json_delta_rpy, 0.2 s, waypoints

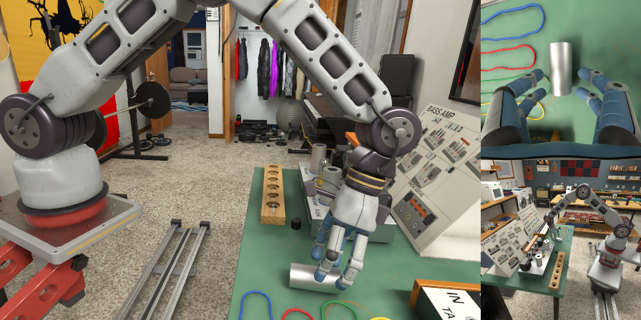R 406 -557 47, -24 20 -95, 94 29 -18, 53, tips 18 -34 147, 18 35 147, -18 35 147, -18 -34 147. Camera -29 -609 391, 83 44 -34, 47 -88 1

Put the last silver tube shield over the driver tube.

{"arm": {"position": {"x": -3.7, "y": 1.3, "z": -16.2}, "rotation": {"roll": -0.1, "pitch": 0.0, "yaw": 0.1}, "thumb": {"thumb_x": 0.0, "thumb_y": -0.1, "thumb_z": 0.0}, "index": {"index_x": 0.0, "index_y": 0.2, "index_z": 0.0}, "middle": {"middle_x": 0.0, "middle_y": -0.3, "middle_z": 0.7}, "ring": {"ring_x": 0.0, "ring_y": -0.2, "ring_z": 0.0}}}
